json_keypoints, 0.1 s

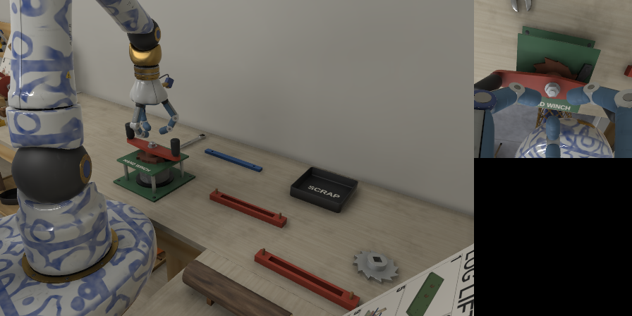R 365 206 142, -1 1 -100, -15 -99 -1, 34, tips 0 -24 133, 23 13 133, -21 12 132. Base. Camera -86 -556 517, 63 63 -46, 71 -70 3
{"arm": {"points": [365.2, 205.1, 261.5, 368.6, 232.5, 141.6, 360.5, 179.1, 141.4], "thumb": [0.0, -23.9, 132.6], "index": [23.3, 13.0, 132.7], "middle": [-21.2, 12.3, 132.3]}, "base": [0.0, 0.0, 0.000]}

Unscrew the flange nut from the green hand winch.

{"arm": {"points": [365.6, 206.4, 240.9, 368.9, 231.0, 121.0, 361.4, 183.1, 120.8], "thumb": [0.0, -22.9, 132.5], "index": [19.8, 11.5, 132.7], "middle": [-19.4, 11.4, 132.2]}, "base": [0.1, 0.0, 0.000]}
